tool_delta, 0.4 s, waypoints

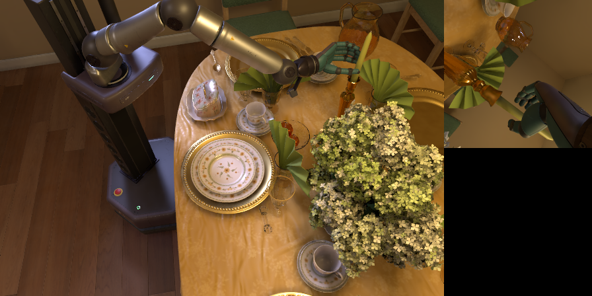R 367 757 802, 96 6 -29, 29 7 96, 38, tips 15 20 125, 21 73 125, 5 73 125, -13 71 122, -28 74 109. Camera 1080, -6 83 56, 100 7 0

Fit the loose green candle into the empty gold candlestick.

R501501488500500500501t500499500i500500500m499500500r500503500l501502500
